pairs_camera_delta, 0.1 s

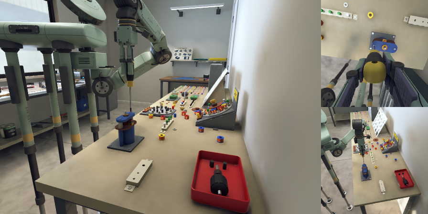R -121 -145 676, 0 97 26, -16 26 -95, 31. Base. Camera 331, 1 -96 -26

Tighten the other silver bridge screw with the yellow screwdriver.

position x=-1 y=+4 z=+2 rotation rx=+0.0 ry=+27.9 rz=+8.0 grip=-9 | base forward=+0 left=+0 turn_left=+0.0
